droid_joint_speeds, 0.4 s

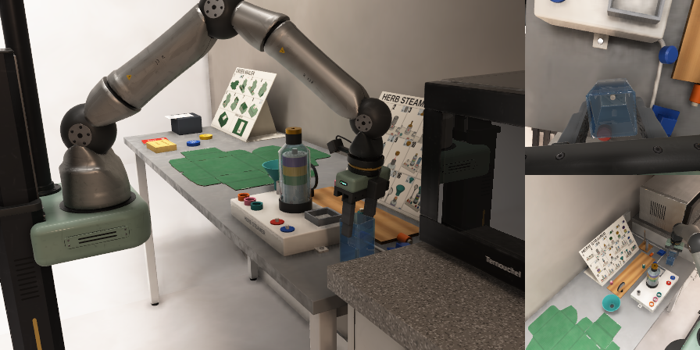R joints 28 48 -20 85 23 58 20, 484 -362 79, -3 13 -99, 97 25 0, 51. Torso joints 541. Base. Camera -117 -1217 491, 40 87 -28, 90 -43 -4

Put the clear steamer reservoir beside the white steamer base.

[-0.06, -0.17, -0.05, 0.03, -0.04, 0.14, 0.12, 0.65, 0.000, 0.000, 0.000, 0.000]
